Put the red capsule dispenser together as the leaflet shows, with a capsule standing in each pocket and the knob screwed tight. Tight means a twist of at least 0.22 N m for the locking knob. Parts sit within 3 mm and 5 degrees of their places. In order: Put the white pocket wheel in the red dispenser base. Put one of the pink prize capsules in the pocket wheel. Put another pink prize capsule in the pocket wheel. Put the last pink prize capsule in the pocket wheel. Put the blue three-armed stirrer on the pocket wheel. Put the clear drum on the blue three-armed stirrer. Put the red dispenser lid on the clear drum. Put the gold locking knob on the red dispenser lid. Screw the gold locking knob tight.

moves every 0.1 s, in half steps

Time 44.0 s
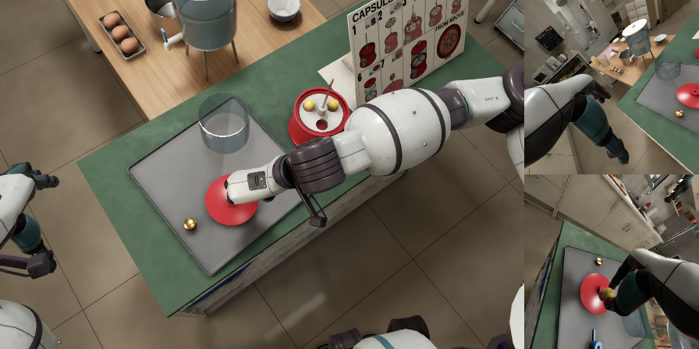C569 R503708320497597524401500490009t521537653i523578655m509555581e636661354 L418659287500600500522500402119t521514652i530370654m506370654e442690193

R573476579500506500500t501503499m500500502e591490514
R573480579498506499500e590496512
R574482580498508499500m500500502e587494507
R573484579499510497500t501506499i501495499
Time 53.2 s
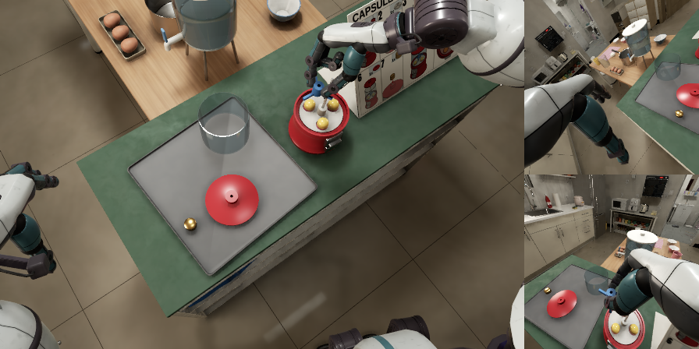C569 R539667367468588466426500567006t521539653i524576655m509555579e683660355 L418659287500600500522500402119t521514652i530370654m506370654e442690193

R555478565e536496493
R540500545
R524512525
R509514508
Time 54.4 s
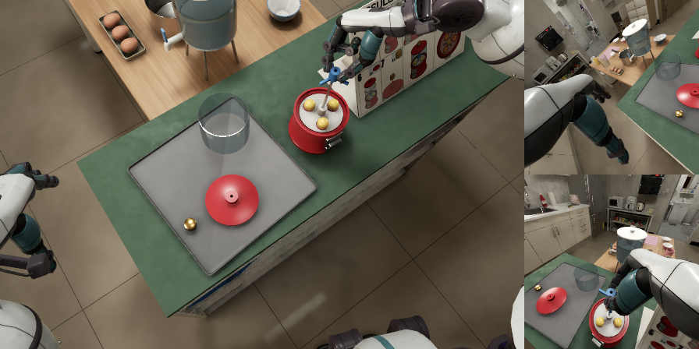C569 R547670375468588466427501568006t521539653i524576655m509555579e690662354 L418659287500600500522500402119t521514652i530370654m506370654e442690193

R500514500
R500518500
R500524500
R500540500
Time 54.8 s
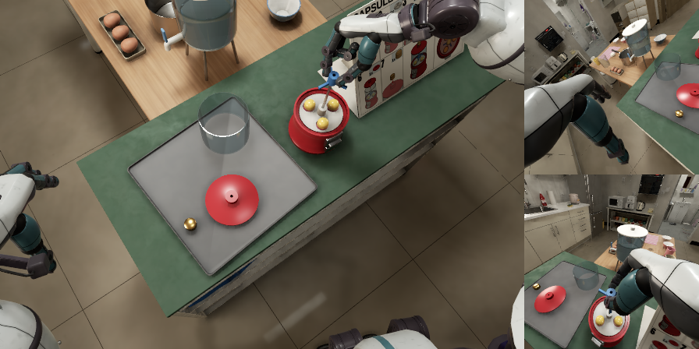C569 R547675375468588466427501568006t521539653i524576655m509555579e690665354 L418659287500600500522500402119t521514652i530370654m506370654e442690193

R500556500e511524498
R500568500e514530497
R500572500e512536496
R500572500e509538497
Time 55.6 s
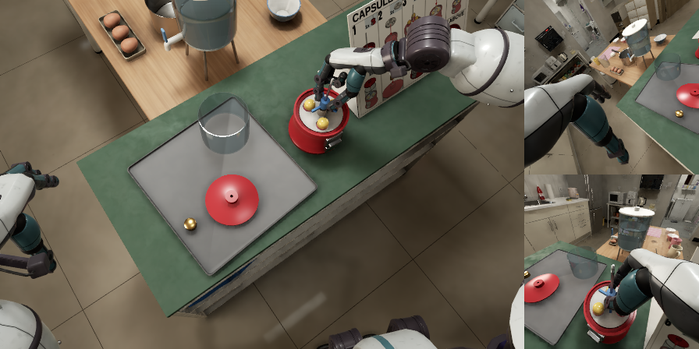C569 R547700375469588465427501568006t521539653i524576655m509555579e694677353 L418659287500600500522500402119t521514652i530370654m506370654e442690193

R500512500
R500508500
hold
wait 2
Rt500507498i501493498
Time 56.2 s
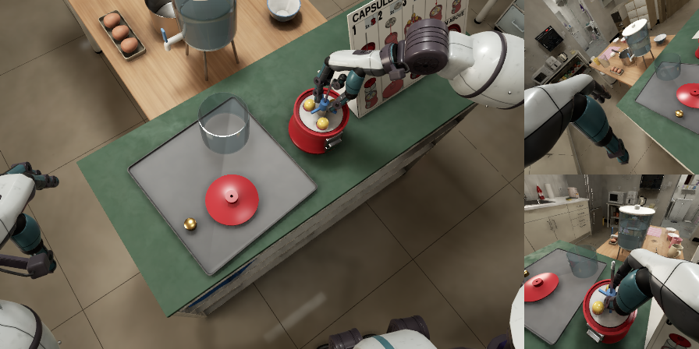C569 R547701375468588466427501568006t521539653i524576655m509555579e694678352 L418659287500600500522500402119t521514652i530370654m506370654e442690193

R500498500t500502499i500498499
Rt500499500i500501500
R500498500
R500498500t500499500i500501500
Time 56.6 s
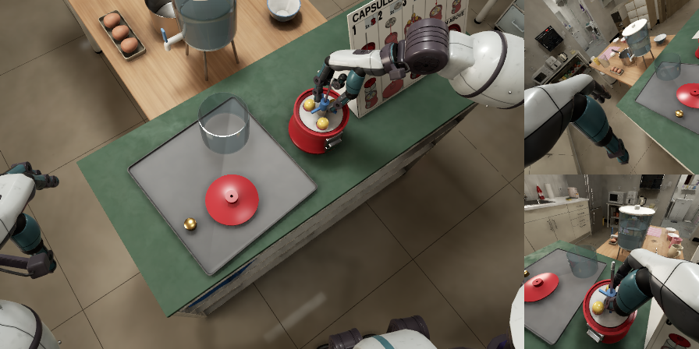C569 R547701375469588466427501568008t521538653i524577655m509555579e694678352 L418659287500600500522500402119t521514652i530370654m506370654e442690193

R500494500i500501500
R500480500t500497500i499503500
R500464500t500493500i499507500m500499503
R498442499t501490501i499510500m500500505e496468502
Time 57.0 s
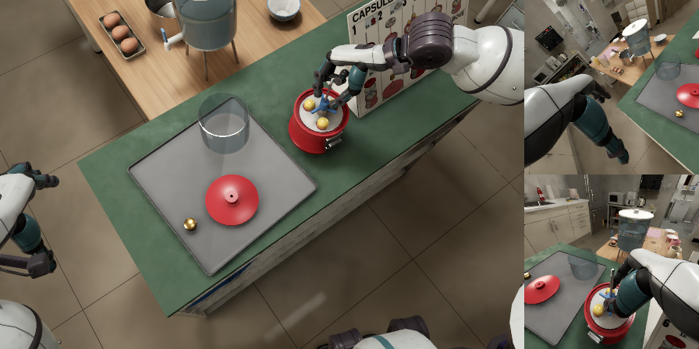C569 R547695375468588466427501568015t521533653i523583655m509555580e693676353 L418659287500600500522500402119t521514652i530370654m506370654e442690193

R493424496t500491501i499509500m500501509e487454506
R477416480504502498500i499506500m500500508e473446508
R454426460505504496500m500500507e455444511
R430444447508508491500m500500503e430432512
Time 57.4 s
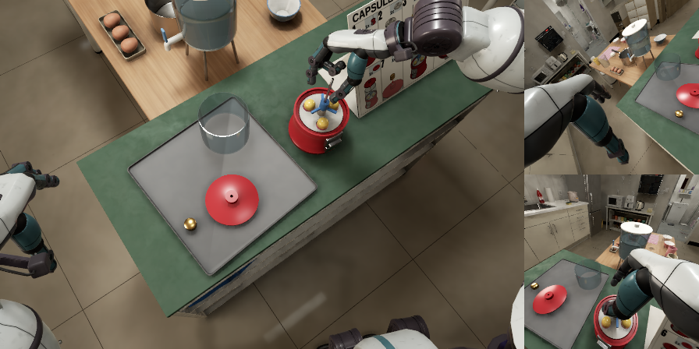C569 R541679370469590468429500570026t521526654i522590655m509555590e687666354 L419659287500600500522500402119t521514652i530370654m506370654e442690193

R413470443510512488500m499500503e411434511
R403488448514516485500e392438508
R398504459515518484500e384444502
R394512476515518484500m500500501e371444496
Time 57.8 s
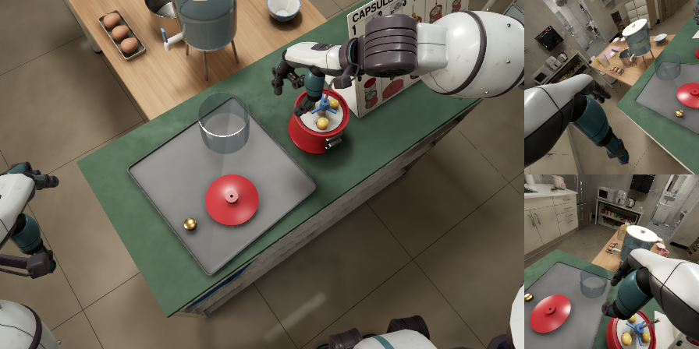C569 R520677360477595480438501578027t521526654i522591655m508555592e665652356 L418659287500600499522499402119t521514652i530370654m506370654e442690193

R393522492517518482500e366450486
R395530507517520482500e366460479
R398540521515520481500e366474471
R406548534514518483500e371486468
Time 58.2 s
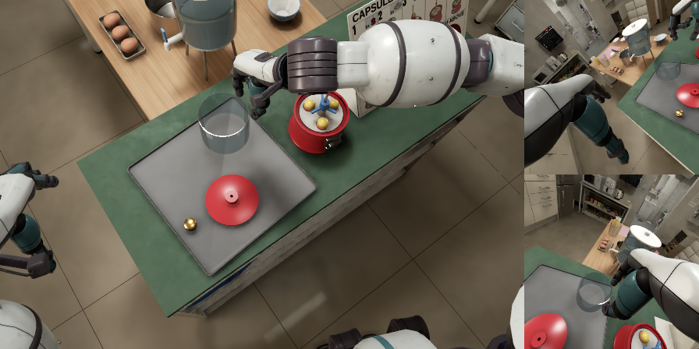C569 R498684363489599492449501586027t521526654i522591655m508555592e636643352 L418659287500600499522499402119t521514652i530370654m506370654e442690193

R417560539514516483500e382502465
R434568535512514486500e401512468
R452576526508512488500
R473564516506508494500
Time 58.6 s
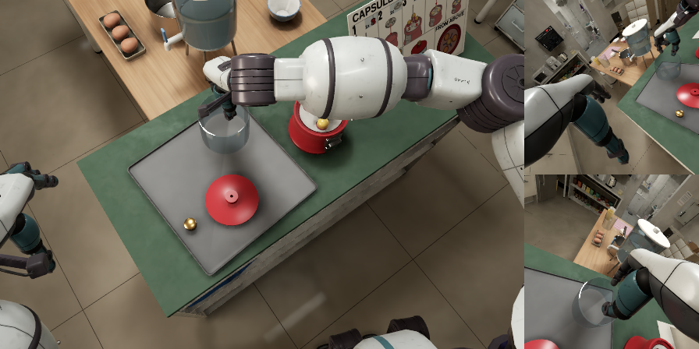C569 R485699370499600498458501591027t521526654i522591655m508555593e614646345 L418659287500600500522500402119t521514652i530370654m506370654e442689193

R492552509504504498500
R499528504
R501510503
hold
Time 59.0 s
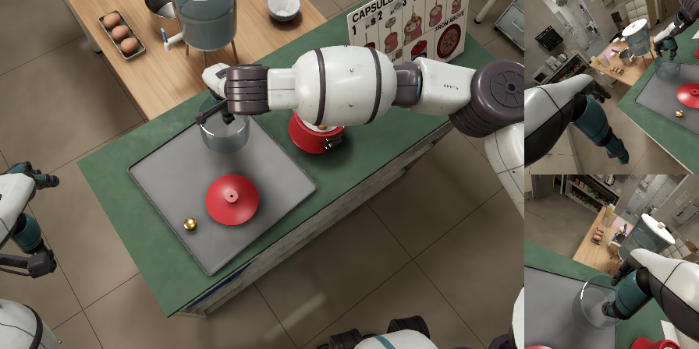C569 R484704371500600499459500591027t521526654i522591655m508555593e611650345 L418659287500600500522500402119t521514652i530370654m506370654e442690193

hold
hold
Rt500492501i500511500m500501506
Rt500471500i500533495m498516528
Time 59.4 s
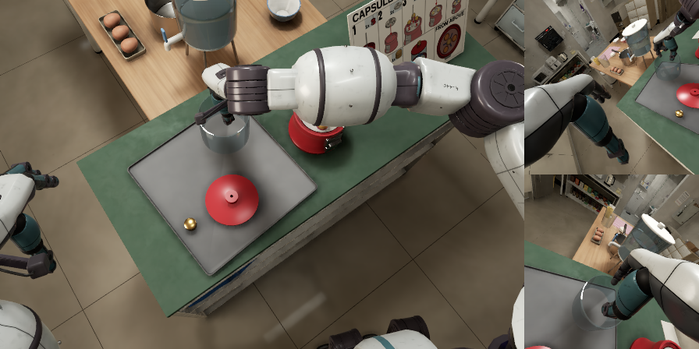C569 R484704371500600500459500591035t521521654i522598655m508555597e612650345 L418659287500600500522500402119t521514652i530370654m506370654e442690193

Rt500447490i500554484m497557546
Rt499445481i507552479m497588534
Rt500460478i508532484m500580510
Ri507516489
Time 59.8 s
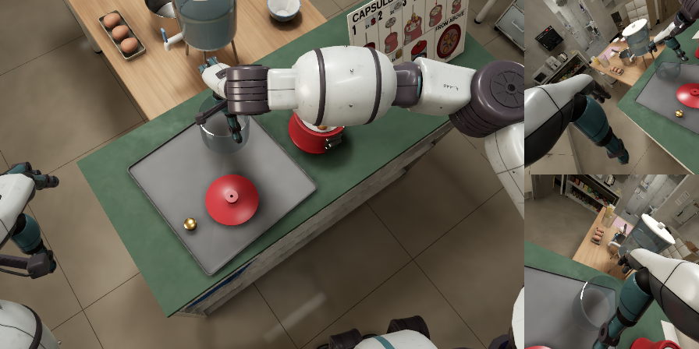C569 R484704371500600500459500591119t521460635i528655634m506645638e612650345 L418659287500600500522500402119t521514652i530370654m506370654e442690193

Rt501494493m501521493
Rt501498496m500511495
R500504500t500501500i500499502m500503501
R501522498t500505503i500494506m500495505
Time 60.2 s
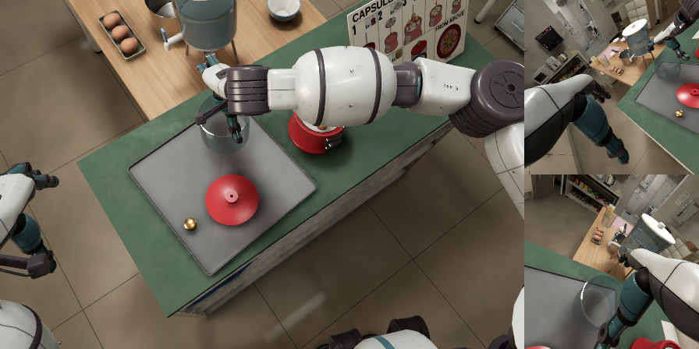C569 R484704371500600500459500591119t521457631i530659632m506658634e612650345 L418659287500600500522500402119t521514652i530370654m506370654e442690193

R501540498501500498500t500507508i500491509m500490509e499514502
R500548500t500510509i500489509
R500542500t500506506i500494505m500495504e499536504
R500528500i500495503m500496503e499536504
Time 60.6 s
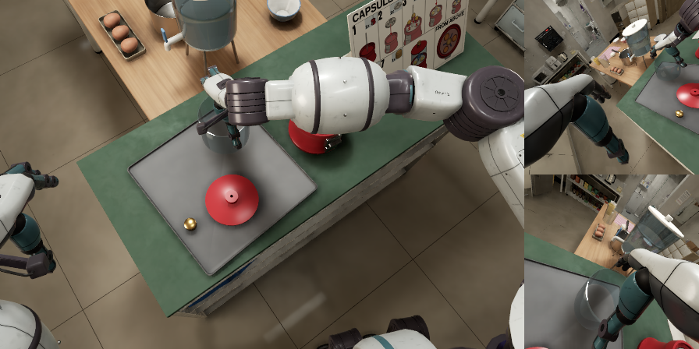C569 R484714371501600500459500591119t522466640i530648641m506649642e611655345 L418659287500600500522500402119t521514652i530370654m506370654e442690193

R500518500t500501501i500498502e501530503
R500508500t500501501e499520502
Rt500502501
Rm500501500
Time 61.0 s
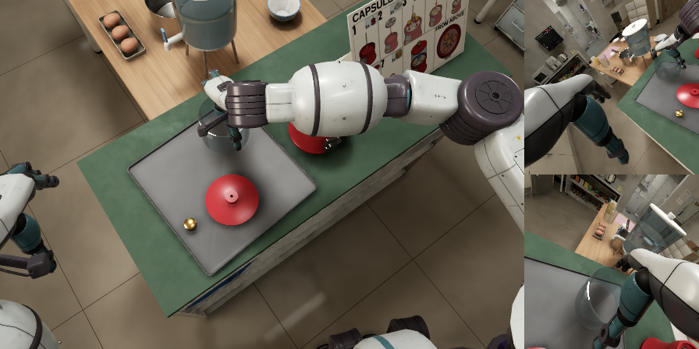C569 R484715371501600500459500591119t522469642i530646643m506647644e611660346 L418659287500600500522500402119t521514652i530370654m506370654e442690193

Ri500497501m500499501
Rt500501500i500498502
Rt500504502i500495504m500495504
Rt500507504i500492505m500493505
Rt500510506i500489506m500490506
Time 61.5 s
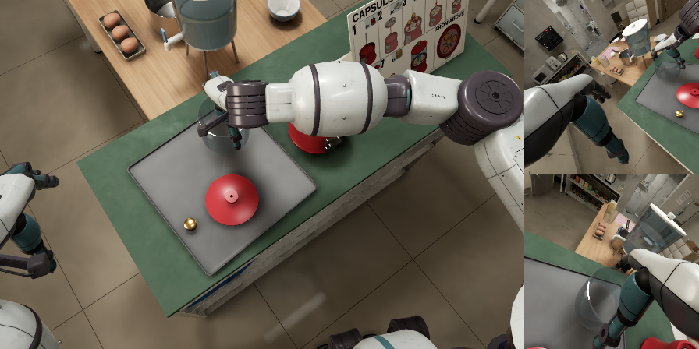C569 R484715371501600500459500591119t522473644i530640647m506642647e611659346 L418659287500600500522500402119t521514652i530370654m506370654e442690193

Rt500509506i500489507m500489507
Rt500508504i500490505m500489505
Rt500502502i500502499m500489503
Rt500493495m500489501
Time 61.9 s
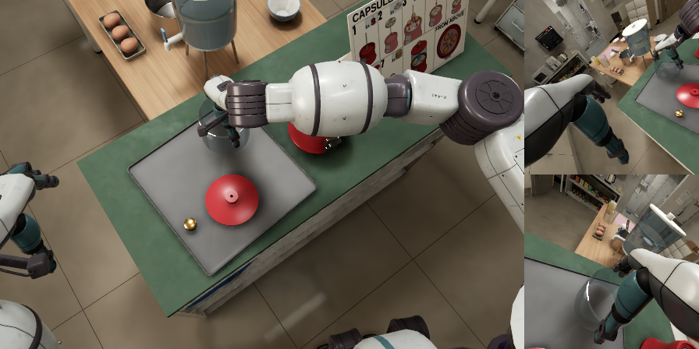C569 R484715371500600500459500591119t521479649i530634651m506628654e611659346 L418659287500600500522500402119t521514652i530370654m506370654e442690193

Rt500507502i500495502m500501500
Rt500521505i500487504m500499500
Rt500533508i500480506m500497501
R500502500t501530506i499481505m500492501
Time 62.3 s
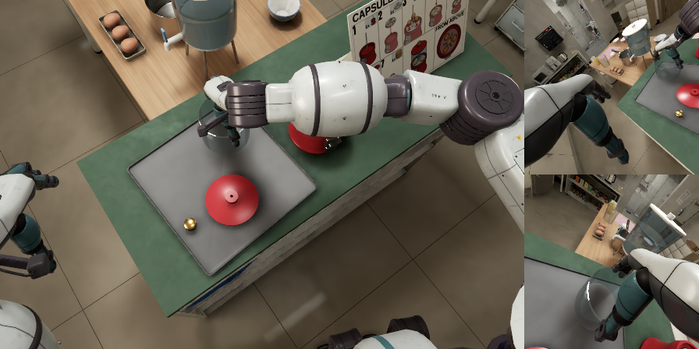C569 R485715371501600500459500591119t521483650i530632652m506628654e611659346 L418659287500600500522500402119t521514652i530370654m506370654e442690193

Ri499480505m500491501
hold
Rt501525504
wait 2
R500486500502500501500
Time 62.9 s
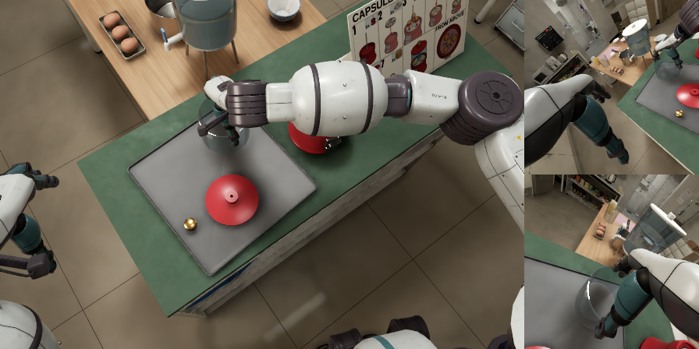C569 R485715371501600500459501591119t521486651i530634651m506629654e611659346 L418659287500600500522500402119t521514652i530370654m506370654e442690193

R502466501
R507440500
R516420498t499522503m500487501e512454500
R528406497e524442504
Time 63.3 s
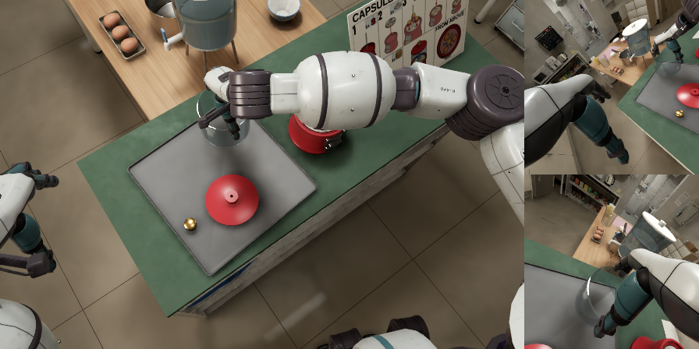C569 R486704371500600500459500591119t523486651i530636651m506631654e613654346 L418659287500600500522500402119t521514652i530370654m506370654e442690193

R539402495e534446506
R549404494e545450508
R555406496e547436505
R562412497e555434503
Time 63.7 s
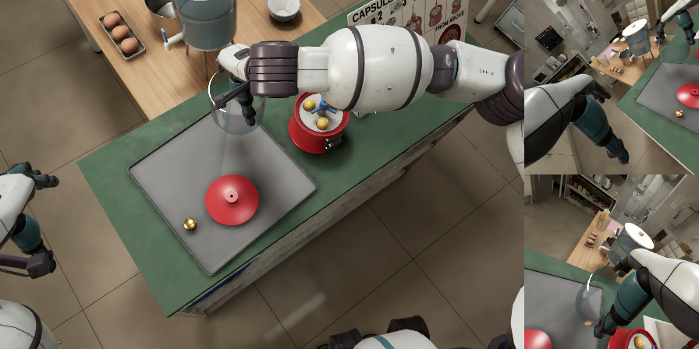C569 R496683370500600501459499591119t523486651i530636651m506631654e623641347 L418659287500600500522500402119t521514652i530370654m506370654e442690193

R564412497e555444503
R569416497t498522503e557456504
R571420501e560462504
R576424505e564468504
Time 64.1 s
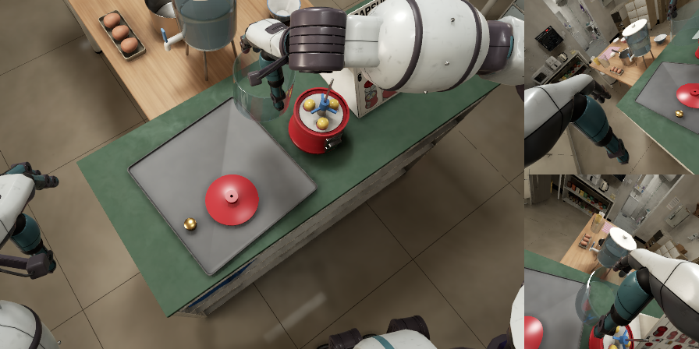C569 R511665369499600501459499591119t523486651i530636651m506631654e636631348 L418659287500600500522500402119t521514652i530370654m506370654e442690193

R580428505e570470503
R585434508t497521503m501487502e574470501
R590448512e578478501
R596470518
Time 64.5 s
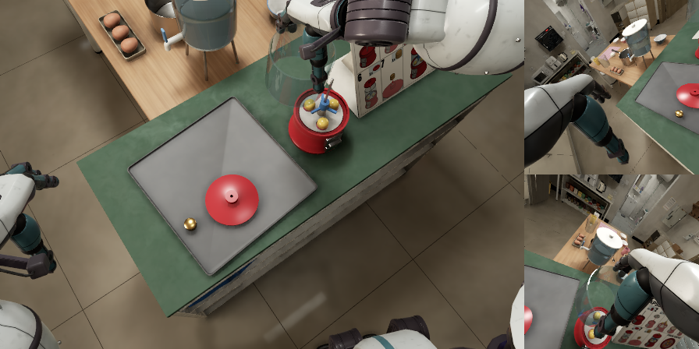C569 R529651370499600501459499591119t522486651i531635651m507631654e653625349 L418659287500600500522500402119t521514652i530370654m506370654e442690193

R595500519
R576546519497500498500
R551582514e556544513
R523602508i498475507e534548513
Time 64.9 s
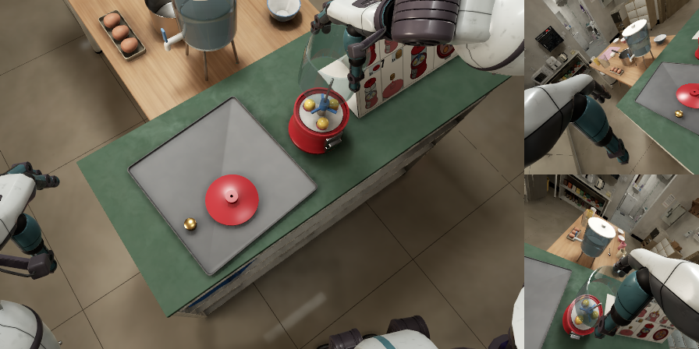C569 R546659374500600500459500591119t522486651i531635651m507631654e669632351 L419659287500600500522500402119t521514652i530370654m506370654e442690193

R508604503e520550513
R501596498e511548512
R503584499e511542509
R503564499e503532507
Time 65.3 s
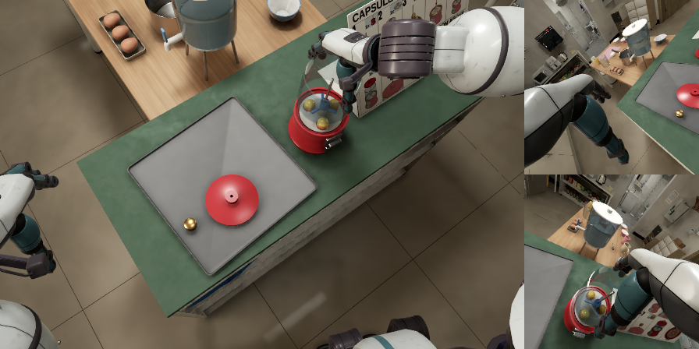C569 R546680374500600500459500591119t522486651i531637651m507631654e672642354 L418659287500600500522500402119t521514652i530370654m506370654e442690193

R500544500t498520503e501526506
R498520499e501512503
Re500500500
hold
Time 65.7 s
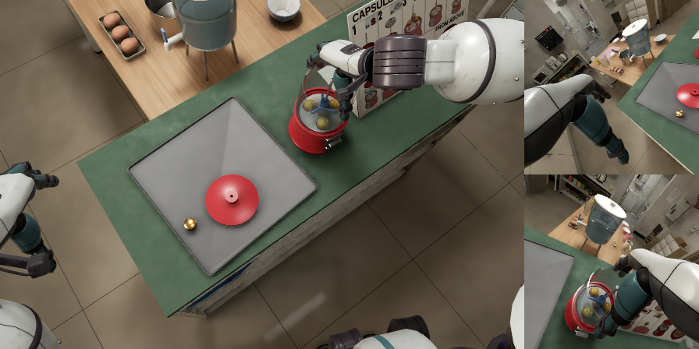C569 R547686374500600500459500591119t522486651i531636651m507630654e673645354 L418659287500600500522500402119t521514652i530370654m506370654e442690193

hold
R499500504493500496500
R498502506488500492500
R497506505490500493500
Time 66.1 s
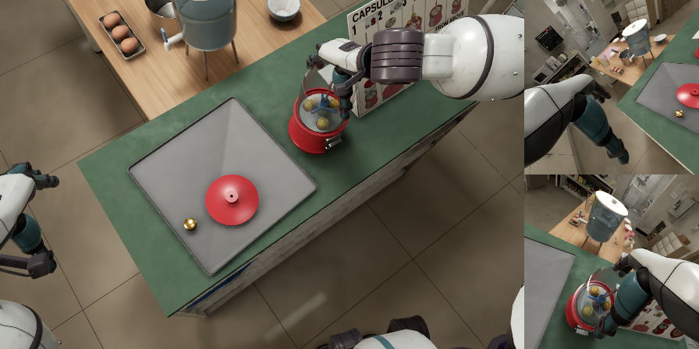C569 R547686375503600495459505591119t522486651i531636651m506630654e671645354 L418659287500600500522500402119t521514652i530370654m506370654e442690193

R498508503493500496500t498520503i498473507
R499508502
R499508502
R498506506
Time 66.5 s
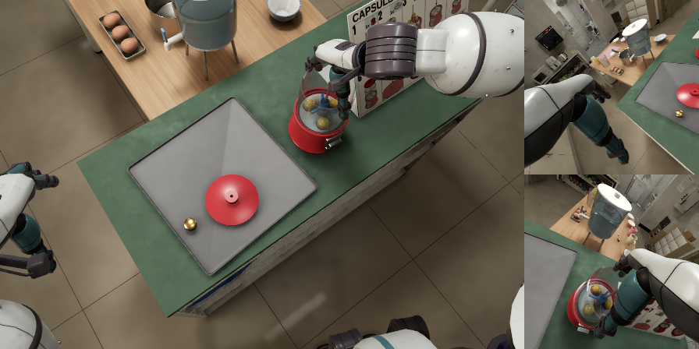C569 R546688375505600492459509591119t522486651i530636651m506630654e669646355 L418659287500600500522500402119t521514652i530370654m506370654e442690193

R496504509
R498502503503500502500
R502504494507500504500
R507504490508500505500
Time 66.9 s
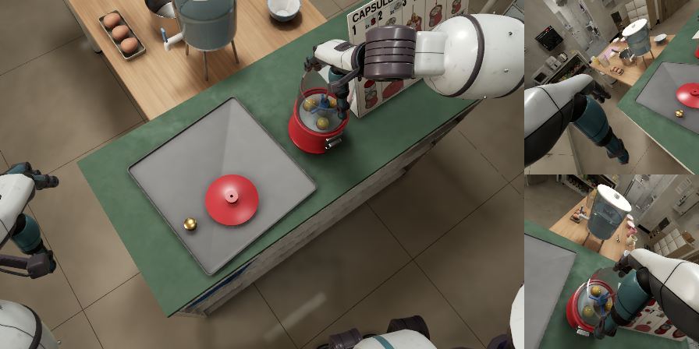C569 R546689375504600494459507591119t522485651i530636651m506630654e670647355 L418659287500600500522500402119t521514652i530370654m506370654e442690193

R507506490508500503500t498519503i498473506
R504508493506500502500
R501508496
hold
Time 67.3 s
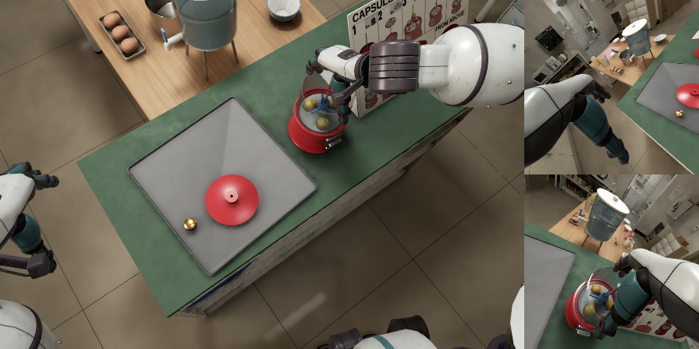C569 R547691374502600499459502591119t522485651i530634651m506630654e672647355 L418659287500600500522500402119t521514652i530370654m506370654e442690193

R500504500
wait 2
Rt499509502i499487504m500493501
Rt500501500i500500501m500499500
R500502500t500499500i499500500m500501500
R500500500i500498500
Rt500501501i500499500m500501500
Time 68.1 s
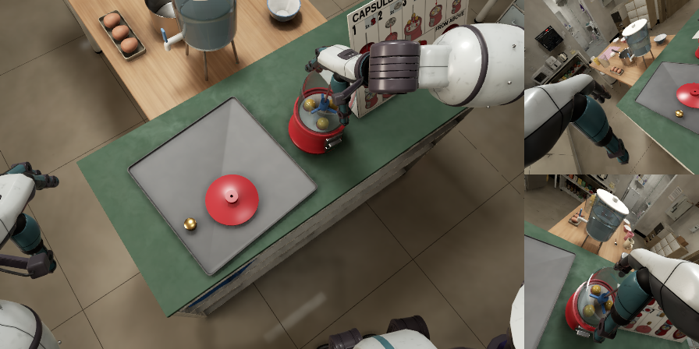C569 R547691375502600499459501591119t522480649i530639650m506631654e672647355 L418659287500600500522500402119t521514652i530370654m506370654e442690193

R499500497t500502501i500501499m500502499
Rt500501500i500503497m500505497
R501496498t500498498i499505494m500508495
R501480498t500493495i499510489m500510493
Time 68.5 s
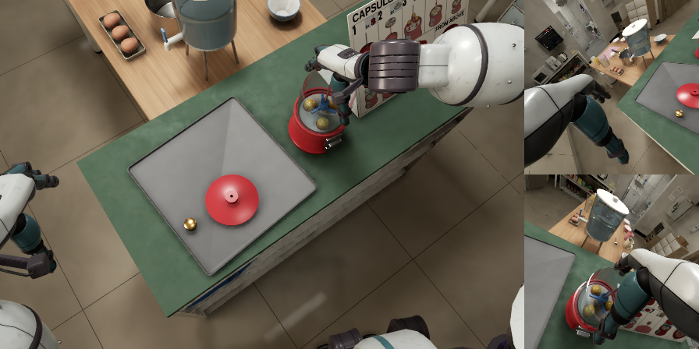C569 R547690374502600499459502591119t522479649i530641649m506636651e672647355 L418659287500600500522500402119t521514652i530370654m506370654e442690193

R500458500t500491493i500511487m500511492e499470494
R500436500t503491494i500512490m500511492
R501422498t499495496i500507496
R500428500t499497498i500502500m500503498
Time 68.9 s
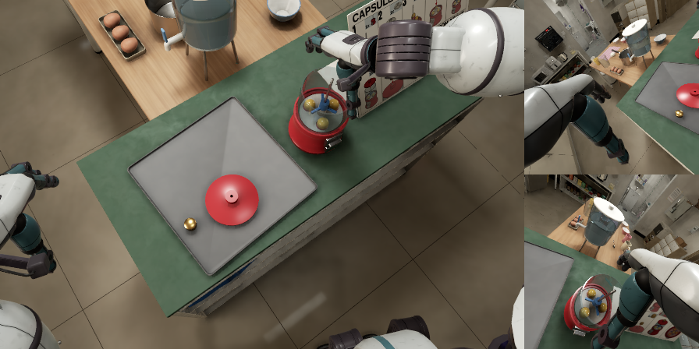C569 R547678374502600499459502591119t523468642i530654636m506649642e671640354 L418659287500600500522500402119t521514652i530370654m506370654e442690193

R499440502i500498502m500499501
R499468502i500497503
R500488500i500497503
R500500500t500501500i500497502e502490497
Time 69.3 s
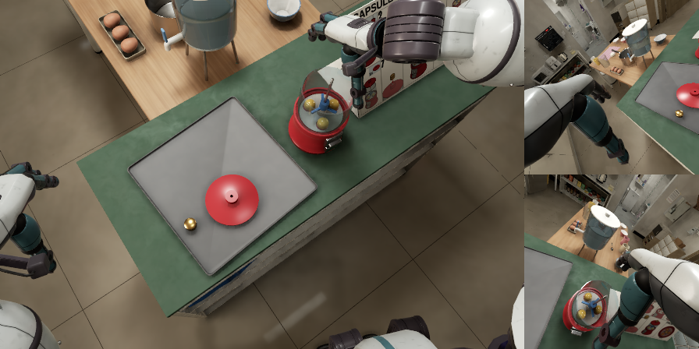C569 R547669374502600498459502591119t521467641i530652639m506648643e670637353 L418659287500600500522500402119t521514652i530370654m506370654e442690193

Ri500497502e502490497
Ri500497502
Rt500499500
Rt500501501i501497503m500499500
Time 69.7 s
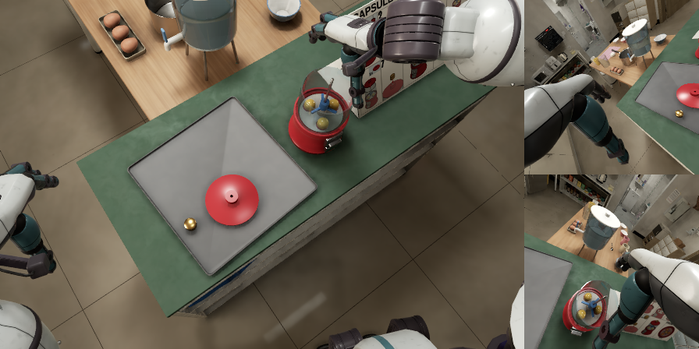C569 R547669374502600499459502591119t521468641i530648641m506648643e670636352 L418659287500600500522500402119t521514652i530370654m506370654e442690193

Rt501506505i502491507m501495504
Rt500513508i503487510m502488508
Rt495517509i503485509m503487509
Rt500513507i502489506m502487508
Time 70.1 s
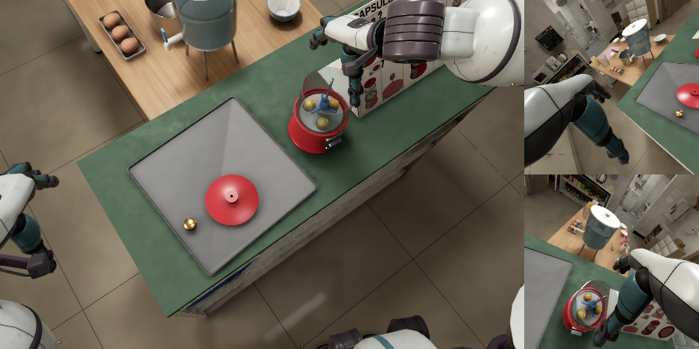C569 R547669374502600499459502591119t520479649i533636651m508638650e670636352 L418659287500600500522500402119t521514652i530370654m506370654e442690193

Rt503507503
Rt503502501m500496502
hold
R497500498t499507502i500498501m500498500
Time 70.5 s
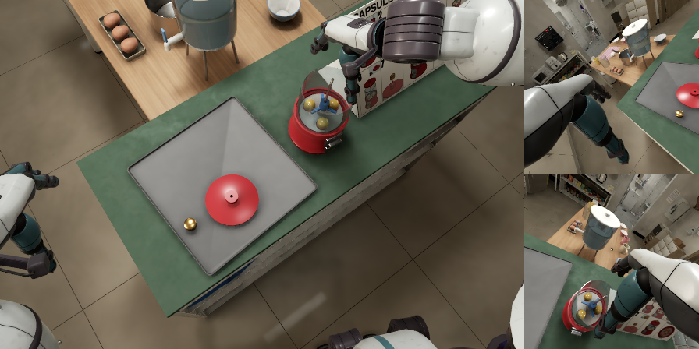C569 R547669374502600499459502591119t522486652i534630654m509630655e670636352 L418659287500600500522500402119t521514652i530370654m506370654e442690193

R484504492t500511502i500495501m500495500
R468510484t500513501i500492501m500492500
R448520473t500511500i500491500m500490500
R434530466t499509500i500491500m500489500
